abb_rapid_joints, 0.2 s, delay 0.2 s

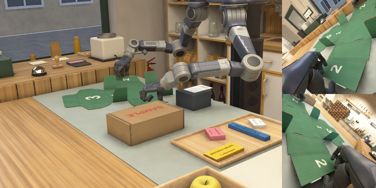R joints 69 41 -68 79 80 -62 -58, 535 -269 816, 19 20 -96, 67 69 27, 30, tips 17 16 107, 16 78 107, 6 43 74, -10 40 66, -22 39 60. L joints 75 50 -86 82 91 -50 -54, 527 265 815, 20 -19 -96, -69 67 -28, 31, tips 16 -15 107, 16 -78 108, 6 -44 75, -10 -40 66, -21 -39 59. Torso joints 552. Base. Camera 956 1789 1338, -24 -93 -28, -96 26 -5
T_ROB_R: MoveAbsJ [69.1,40.7,-67.9,78.9,80.0,-62.1,-57.8], vmax, fine, tool0;
T_ROB_R: g_MoveTo 29.5;
T_ROB_R: Set_thumb [16.6,16.1,106.8];
T_ROB_R: Set_index [15.9,78.0,107.2];
T_ROB_R: Set_middle [6.5,43.2,74.4];
T_ROB_R: Set_ring [-10.0,40.0,65.9];
T_ROB_R: Set_little [-21.7,39.2,59.6];
T_ROB_L: MoveAbsJ [75.1,50.3,-85.5,81.8,90.7,-49.9,-54.5], vmax, fine, tool0;
T_ROB_L: g_MoveTo 30.5;
T_ROB_L: Set_thumb [16.1,-15.4,107.3];
T_ROB_L: Set_index [15.8,-78.3,107.8];
T_ROB_L: Set_middle [6.4,-43.7,74.6];
T_ROB_L: Set_ring [-9.9,-39.9,65.8];
T_ROB_L: Set_little [-21.4,-39.2,59.3];
Set_torso [552.4];
Set_base [0.0,0.0,0.0];

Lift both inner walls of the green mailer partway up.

T_ROB_R: MoveAbsJ [67.9,42.3,-69.1,85.7,77.3,-61.8,-48.8], vmax, fine, tool0;
T_ROB_R: g_MoveTo 30.1;
T_ROB_R: Set_thumb [16.5,15.8,106.6];
T_ROB_R: Set_index [15.8,78.1,107.2];
T_ROB_R: Set_middle [6.5,43.3,74.9];
T_ROB_R: Set_ring [-10.1,39.5,66.0];
T_ROB_R: Set_little [-21.4,38.5,59.3];
T_ROB_L: MoveAbsJ [73.5,52.6,-85.6,88.3,86.3,-49.2,-44.0], vmax, fine, tool0;
T_ROB_L: g_MoveTo 30.2;
T_ROB_L: Set_thumb [15.9,-15.3,107.4];
T_ROB_L: Set_index [15.5,-78.4,107.8];
T_ROB_L: Set_middle [6.4,-43.7,74.7];
T_ROB_L: Set_ring [-9.9,-39.8,65.7];
T_ROB_L: Set_little [-21.2,-39.2,59.4];
Set_base [-0.1,0.0,0.0];
